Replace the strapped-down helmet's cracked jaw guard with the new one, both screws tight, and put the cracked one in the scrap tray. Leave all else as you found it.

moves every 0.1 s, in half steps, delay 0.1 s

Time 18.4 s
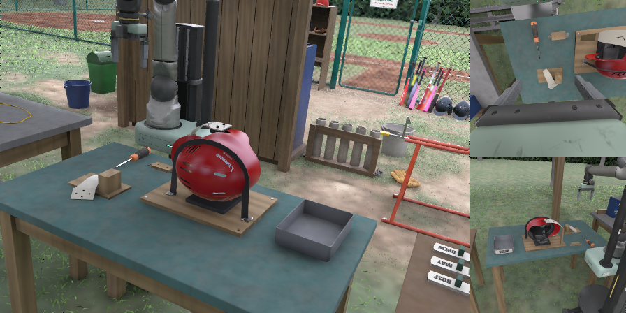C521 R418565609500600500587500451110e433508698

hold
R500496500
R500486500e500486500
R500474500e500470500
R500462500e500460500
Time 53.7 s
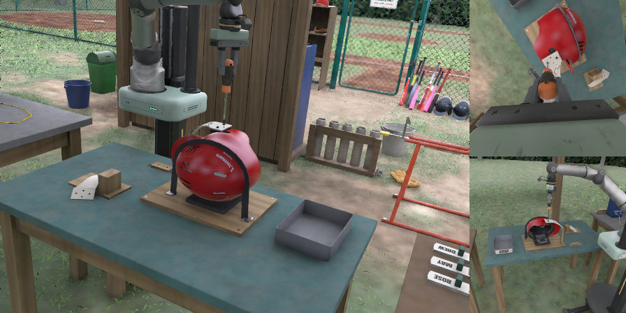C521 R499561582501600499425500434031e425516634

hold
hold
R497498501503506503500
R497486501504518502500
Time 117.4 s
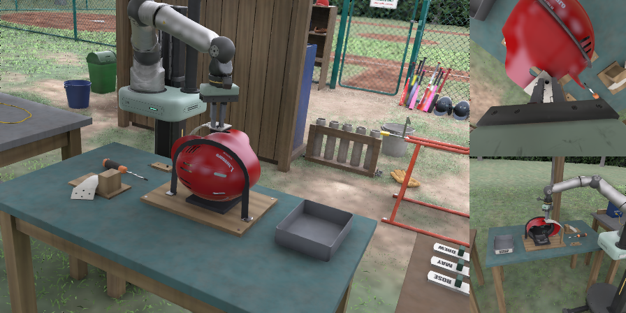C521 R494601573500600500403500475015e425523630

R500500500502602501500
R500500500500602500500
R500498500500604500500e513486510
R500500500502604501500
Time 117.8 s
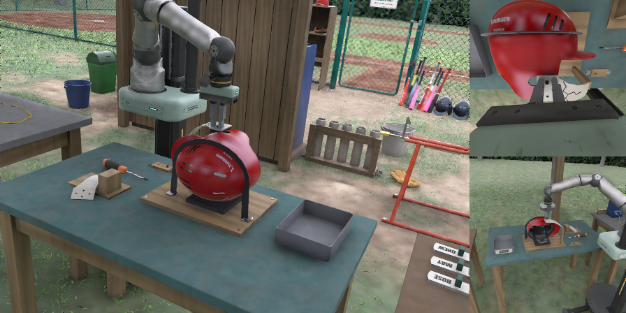C521 R494601573500600500414500550015e429519633

R500502500502604501500
R502500501499604502500
R500500500499604502500
R500500500500602500500
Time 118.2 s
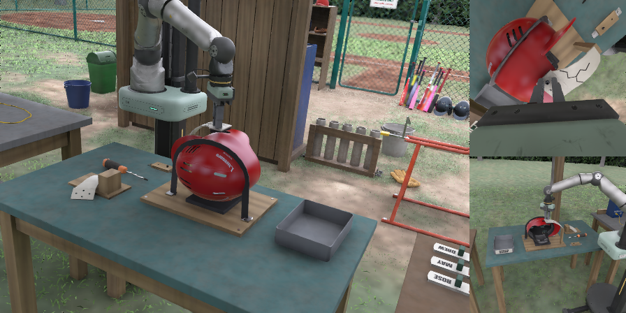C521 R494601573500600500476500597015e434516635

R500500500500588500485
R500500500500516500500
R500498500500438500500
R500498500500404500500
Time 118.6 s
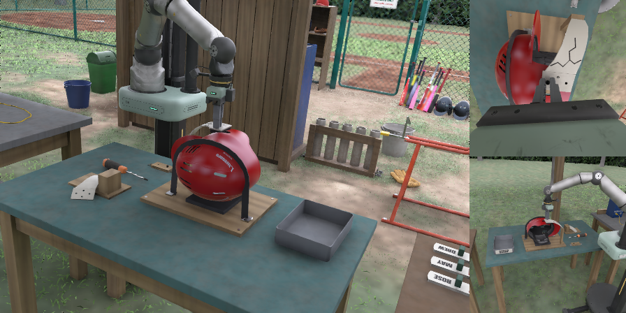C521 R494601573500600500526500597008e436514637

R499498502500398500500
R499498502500396500500
R499496502500396500500
R499496502500396500500e474518483
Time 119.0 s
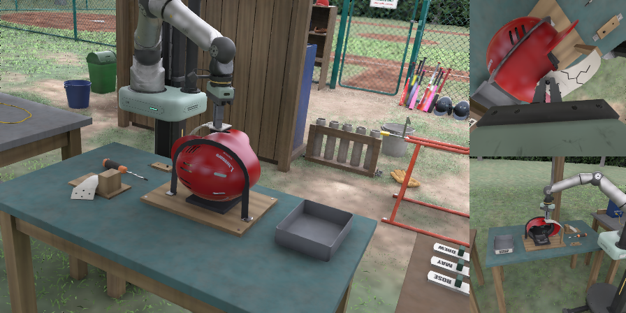C521 R494601573500600500452500588008e433517634

R499500502500396500500
R498500499501398498500
R500500500500398500500
R500500500500396500500
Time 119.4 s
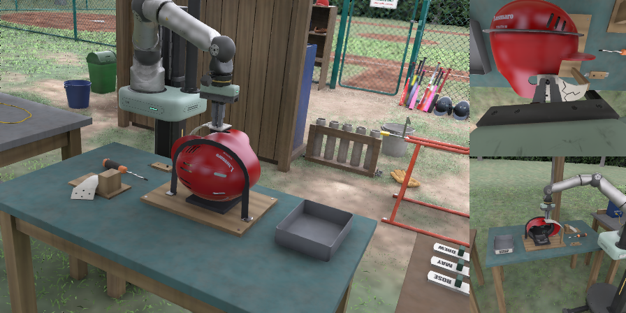C521 R494600573500600500404500528008e427520631

R500500500500396500500
R498500499500398500500
R500498500500404500500
R500500500500440500500
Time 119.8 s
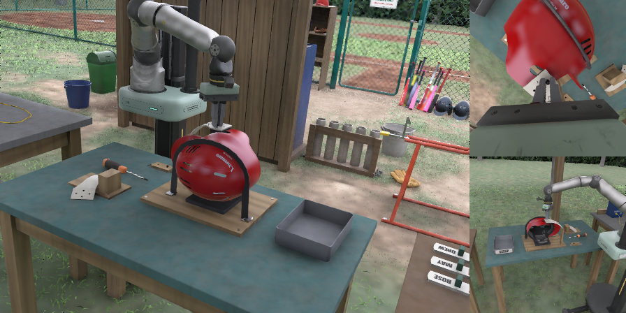C521 R494600573500600500412500452008e425524629

R500500500
hold
R500500500500500500500
hold
R500498500
R497486503500502500500
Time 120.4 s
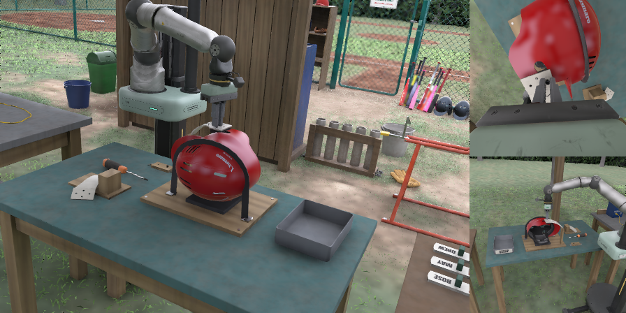C521 R494600573500600500428500430008e424525628

R490468509500510500500
R468446530500530500500
R447432552500550500500
R432440565500560500500e434418557
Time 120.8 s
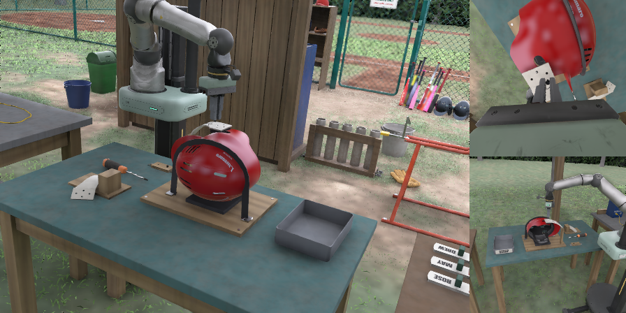C521 R491593576500600500421500439008e420519631

R428464572502562501500
R424496575502562501500
R421522578502564501500
R420542575503564499500
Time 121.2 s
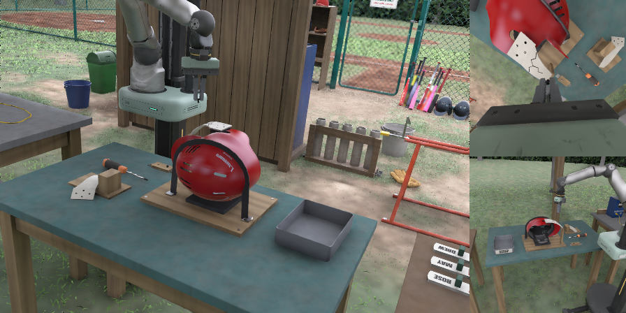C521 R475585591500600499402500480008e407501645

R423554572503562499500
R432566565502562501500
R442576556500564500500
R451588547500562500500
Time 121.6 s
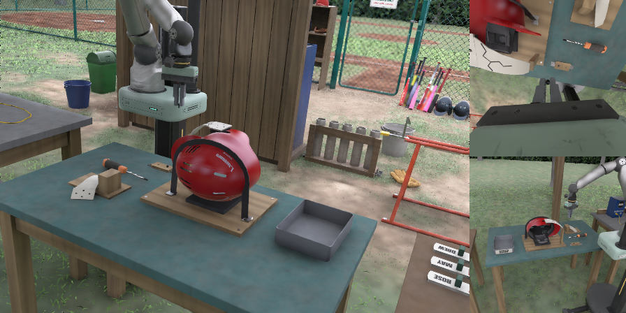C521 R458597607500600500404500528008e401491659

R457598541500562500500
R468608532500562500500
R472614527500562500500
R472616525502564501500
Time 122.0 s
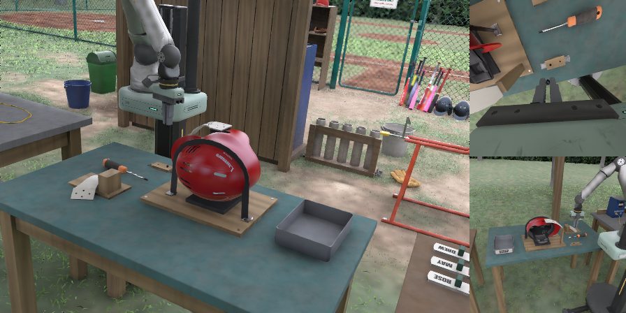C521 R449618616500600500428500570008e404492657

R472614525500562500500
R475602524499556502500
R480586522499548502500
R486560514500534500500
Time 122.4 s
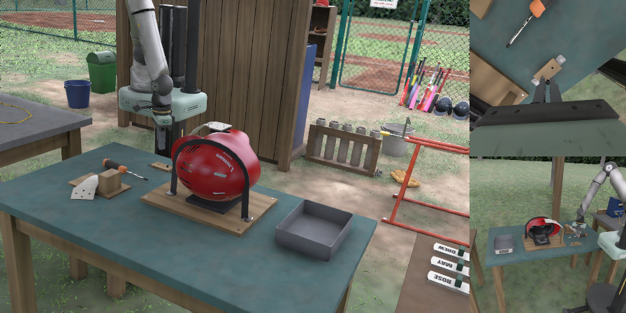C521 R443643622500600500467500594008e416501645

R491536507500520500500
R494516504
hold
R500500500500502500500
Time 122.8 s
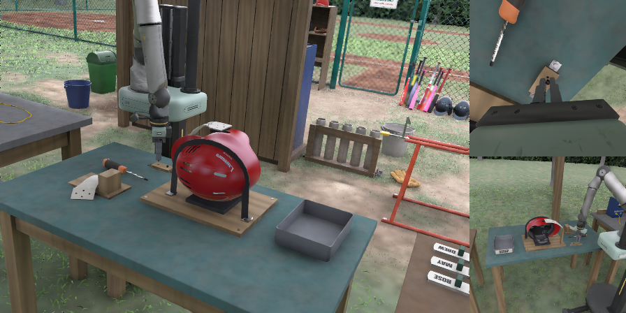C521 R441652624500600500484500599008e424506641

hold
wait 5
R502500501
hold
hold
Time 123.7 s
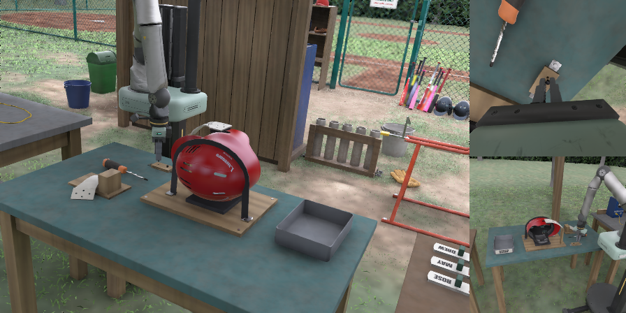C521 R441652624500600500484500599008e425506641

hold
R502508501
R502514501
R501516498
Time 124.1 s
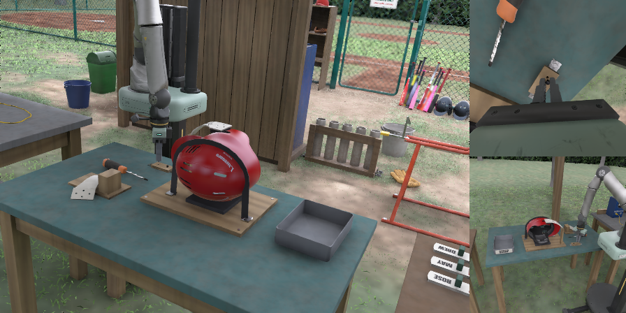C521 R441654624500600500484500599008e425507641

R501516498
R502514501
R502512501
R500514500
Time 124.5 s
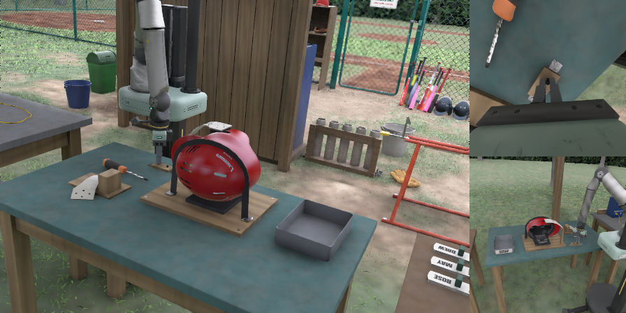C521 R441656624500600500484500599008e428509639

hold
hold
hold
R500498500
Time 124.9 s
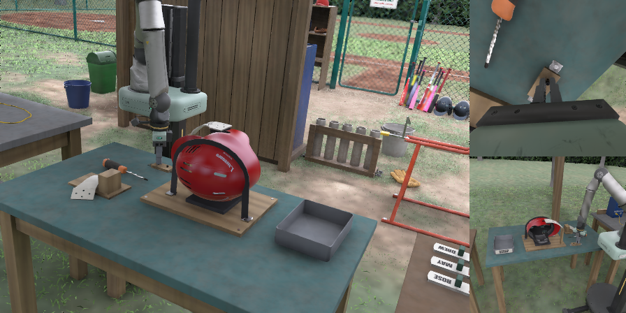C521 R441656624500600500484500599008e428509639

R500490500
R500482500
R500480500
R500488500
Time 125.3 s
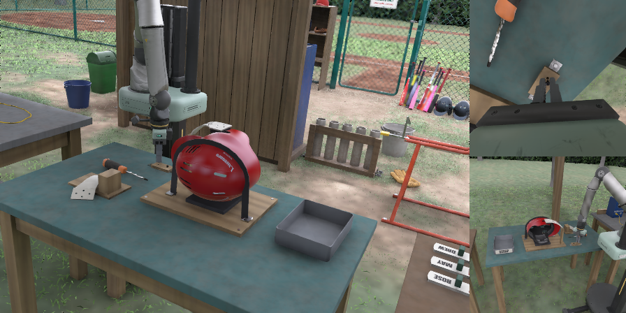C521 R441654624500600500484500599008e426508640

hold
R500500500
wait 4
R500508500
R497514501
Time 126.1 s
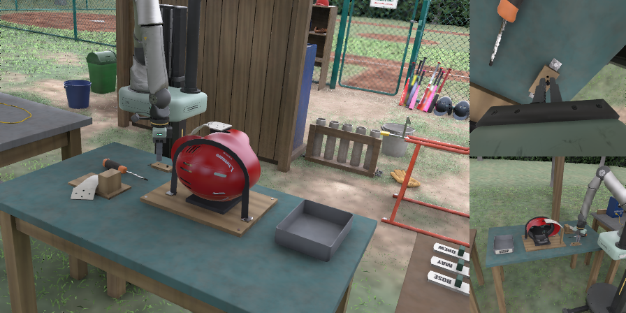C521 R441653624500600500484500599008e425507641

R498516499
R498514499
R500514500
R500512500
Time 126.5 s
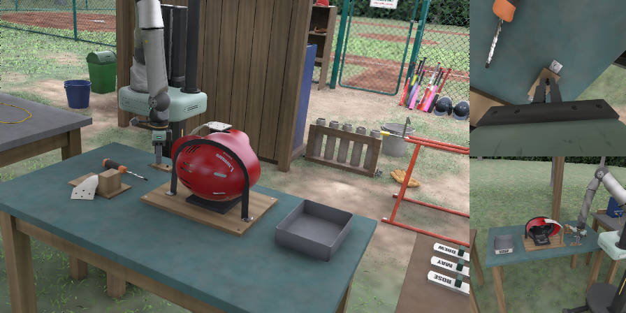C521 R441656624500600500484500599008e427509639

R500508500
hold
hold
hold
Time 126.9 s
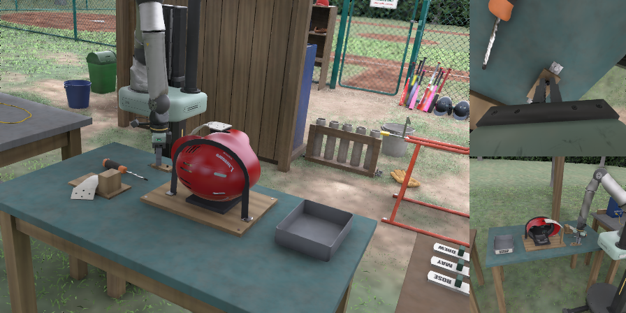C521 R441658624500600500484500599008e429511638

R500500500500500500510
R500500500500500500507
hold
hold
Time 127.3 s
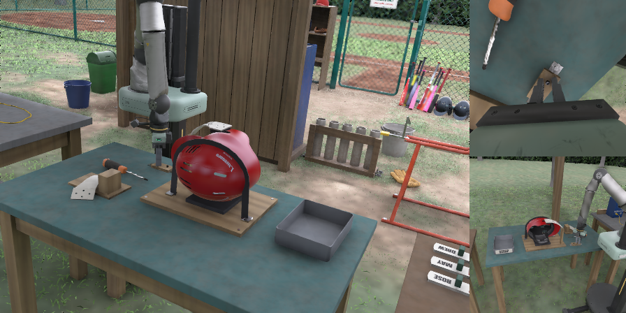C521 R441658624500600500484500599015e429511638

R501490498500502500500
R503472499500506500500
R507444494500528500500
R514412486500566500500
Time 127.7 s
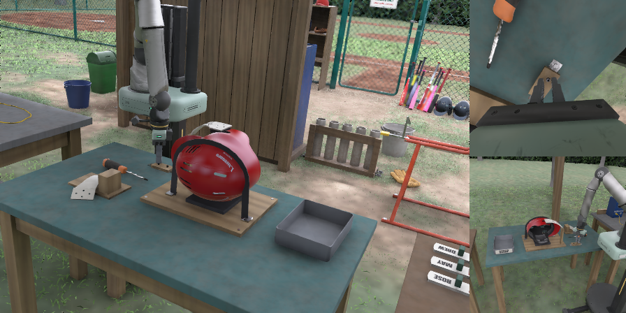C521 R441653624500600500489500599015e427508640

R520390482500592500540
R523384481502600501540
R525384480502602501540
R524384479501602498533
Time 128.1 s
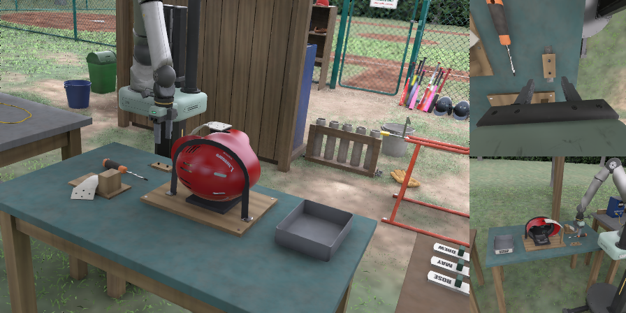C521 R446630620499600500555500584067e421494654

R525388480501602498500
R526392478500602500500
R533400472502602501500
R540412466500600500500
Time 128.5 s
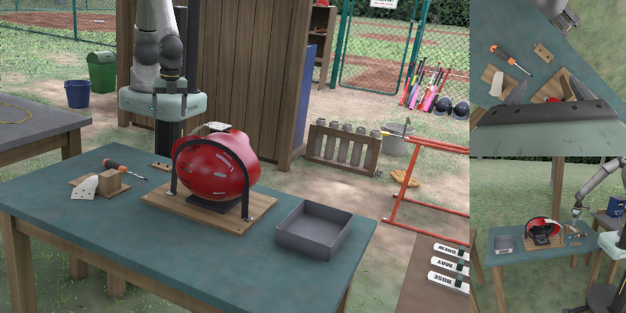C521 R452605615500600500598500521087e423483671

R548428457500600500500
R559442451500602500500
R566456443500602500500
R573472437500602500500
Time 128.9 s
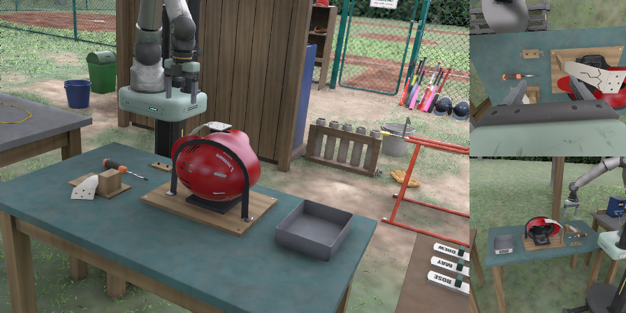C521 R463590605500600500585500447087e429482675

R582484432500602500500
R588494426500602500500
R589500424500602500500
R589504424498602499500
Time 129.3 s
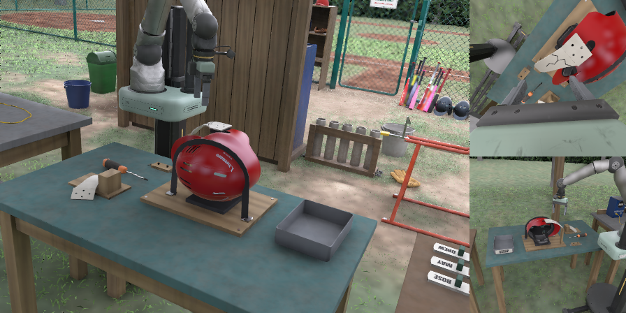C521 R481586590499600501523501403087e441490665

R572518439498594499500
R543542463498584499500
R518544483498560499500
R505522493498526499500
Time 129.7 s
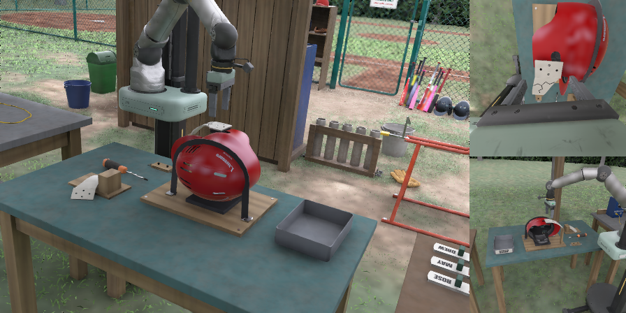C521 R494592579499600501457500410087e455504655

hold
hold
hold
R500500500500500500500
hold
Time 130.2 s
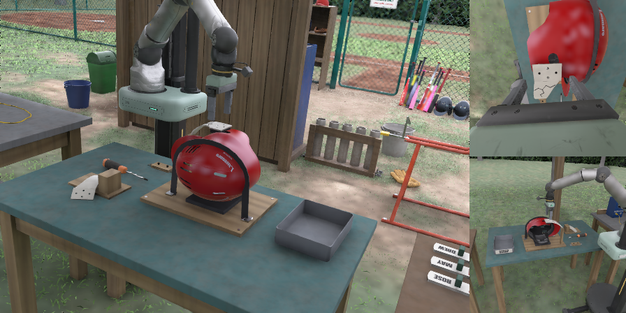C521 R495594578500600500452500412087e457505655

hold
R499514502500504500500
R498528504500506500500
R499534502500506500500
R498532499
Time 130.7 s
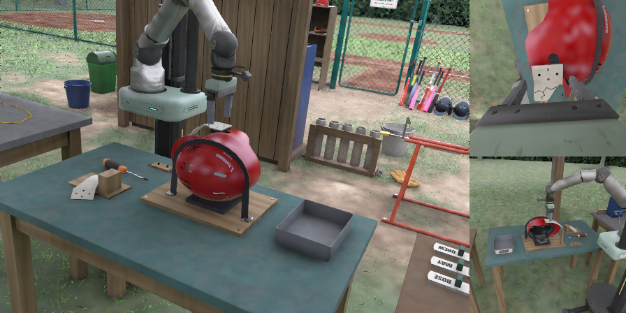C521 R495598579500600500449500414087e457506654

R497530501
R500522500
R502512501
hold
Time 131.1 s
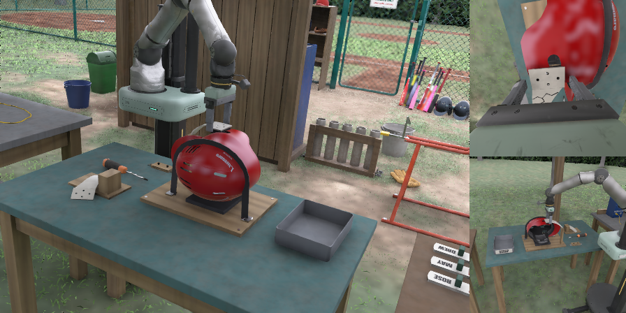C521 R494603579500600500448500414087e458508653

hold
R500498500500500500473
hold
R498500499
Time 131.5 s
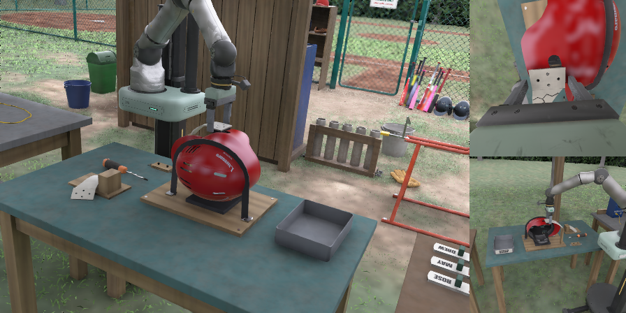C521 R495603579500600500448500414069e458508653

hold
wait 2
R500492500500500500490
R500480500
R500466500
